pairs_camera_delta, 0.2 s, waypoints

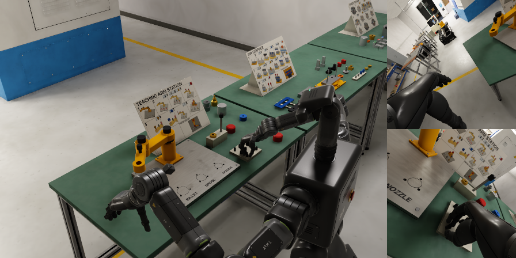R 275 126 2033, 3 85 53, -73 -35 59, 14, tips 15 33 124, 24 62 125, 6 61 126, -10 40 66, -22 39 60. L -182 268 1182, 3 85 53, 83 28 -48, 96, tips 15 12 123, 21 -106 124, 4 -106 125, -13 -107 122, -28 -104 102. Base. Camera 1234, -3 -85 -53

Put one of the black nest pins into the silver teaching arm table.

R: position x=+0 y=+0 z=+0 grip=-8 thumb thumb_x=+0 thumb_y=+4 thumb_z=+0 index index_x=+0 index_y=-5 index_z=+0 middle middle_x=+0 middle_y=-6 middle_z=+0 ring ring_x=+0 ring_y=+0 ring_z=+0 little little_x=+1 little_y=+0 little_z=+0 | L: position x=+0 y=+0 z=+0 rotation rx=+0.0 ry=+0.0 rz=+0.0 | base forward=+0 left=+0 turn_left=+0.0
